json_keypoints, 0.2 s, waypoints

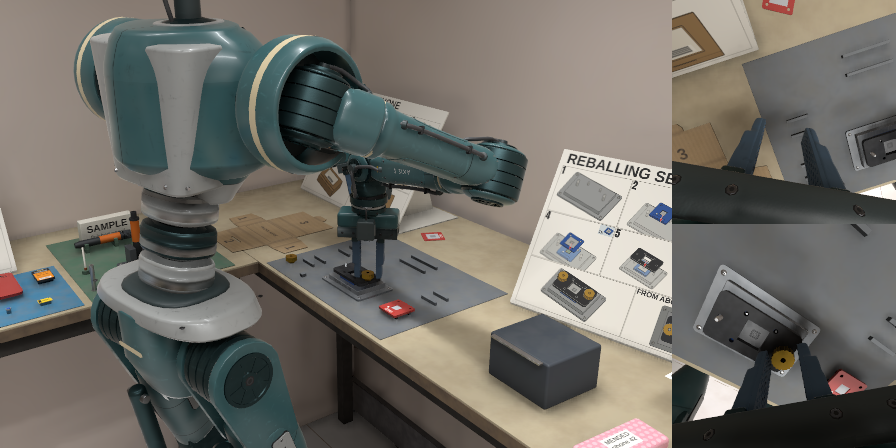R 351 -58 43, -2 -1 -100, 56 -83 0, 30. L 502 115 115, 13 -13 -98, -69 -73 1, 40. Base. Camera -632 -934 638, 67 65 -35, 69 -72 -2
{"right": {"points": [352.8, -57.7, 163.5, 336.8, -37.8, 43.6, 364.7, -79.0, 43.4]}, "left": {"points": [485.8, 130.7, 233.1, 480.9, 92.9, 115.3, 522.3, 136.8, 115.0]}, "base": [0.0, 0.0, 0.000]}

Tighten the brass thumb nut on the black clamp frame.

{"right": {"points": [352.7, -57.5, 164.5, 335.2, -38.9, 44.6, 366.2, -77.8, 44.4]}}
